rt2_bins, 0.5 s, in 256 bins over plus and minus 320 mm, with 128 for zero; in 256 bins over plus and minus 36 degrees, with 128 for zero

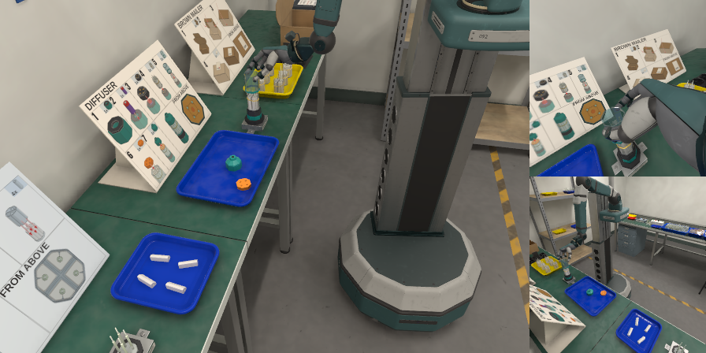R -33 -603 187, 41 -71 -57, -86 -51 0, 25, tips 15 19 124, 15 75 125, 6 45 63. Base. Camera 1120 -445 758, -76 -9 -65, -8 100 -5

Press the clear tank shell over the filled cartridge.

0 128 128 127 127 127 127 227 128 128 128 128 128 128 128 128 128 128 128 128
